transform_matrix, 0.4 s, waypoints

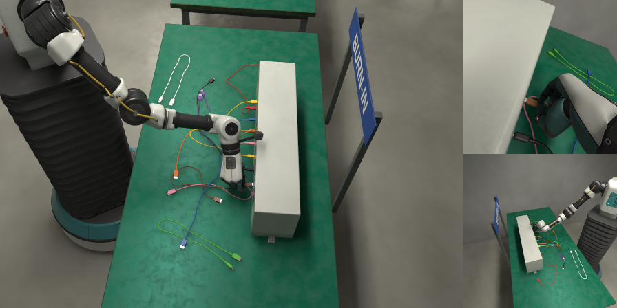R 414 -612 35, 26 -20 -94, -62 -79 0, 0, tips 15 39 106, 19 53 109, 7 45 63, -11 43 56, -22 42 51. Base. Camera -26 -1264 1344, 29 50 -82, 88 -47 3
matrix: 0.743 -0.616 0.261 0.414 -0.581 -0.788 -0.204 -0.612 0.332 0.000 -0.943 0.035; gripper: 0.000; thumb: 0.015 0.039 0.106; index: 0.019 0.053 0.109; middle: 0.007 0.045 0.063; ring: -0.011 0.043 0.056; little: -0.022 0.042 0.051
base: 0.000 0.000 0.000

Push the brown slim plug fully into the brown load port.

matrix: 0.772 -0.592 0.232 0.416 -0.565 -0.806 -0.175 -0.614 0.291 0.004 -0.957 0.041; thumb: 0.022 0.066 0.085; index: 0.026 0.026 0.084
